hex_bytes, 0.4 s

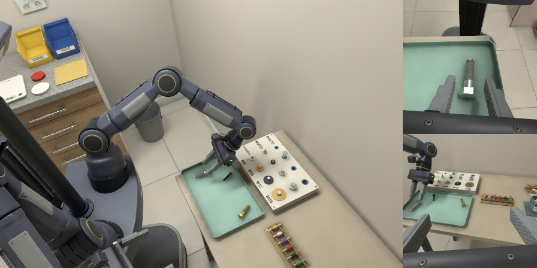R -200 760 293, 76 34 56, 61 -6 -79, 110. L -82 972 691, -68 71 -20, -28 0 96, 40. Base. Camera 1023, -8 75 66, 99 11 0

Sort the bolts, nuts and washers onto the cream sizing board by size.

8008008008008008000007B480283680080C7FBA2E800800800
